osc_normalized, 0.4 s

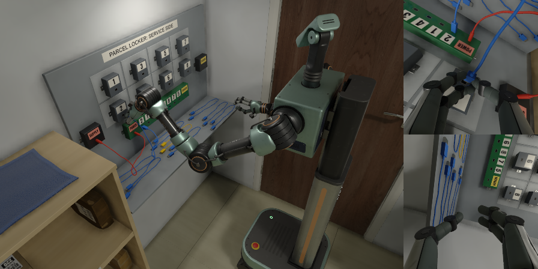R 486 -243 940, 99 8 -14, 11 27 96, 26, tips 0 -22 145, 12 21 147, -12 21 147. L 728 341 1126, 73 -6 -68, -25 90 -35, 0, tips 0 10 145, 12 -14 147, -12 1 141. Base. Camera -164 1007 1849, 46 -63 -62, -83 -56 -5

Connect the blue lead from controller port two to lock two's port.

[0.000, 0.000, 0.000, 0.000, 0.000, 0.000, 0.57, 0.000, 0.000, 0.000, 0.000, 0.000, 0.000, 0.000, 0.000, 0.000, 0.083, -0.008, 0.004, -0.008, -0.017, -0.007, 1.00, 0.000, 0.000, 0.000, 0.000, 0.000, 0.000, 0.000, 0.000, 0.000, 0.000, 0.000, 0.000]
